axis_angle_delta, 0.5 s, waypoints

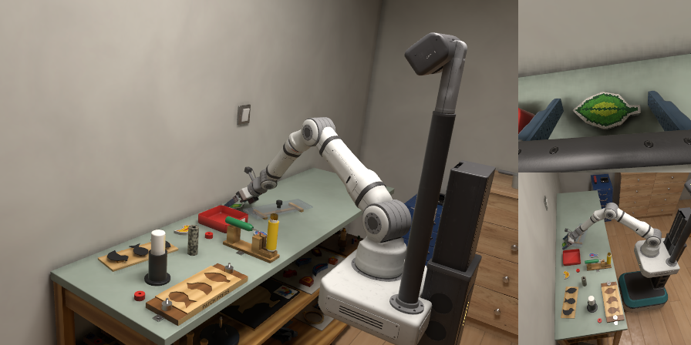R 797 -248 827, 73 -6 -68, -8 -100 1, 110. Base. Camera -323 1311 1564, 52 -80 -29, -82 -56 8

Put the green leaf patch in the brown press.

position: 0.0 0.0 -0.7; rotation: -0.99 0.10 0.13 0.6; gripper: 8.7
base: 0.0 0.0 0.0
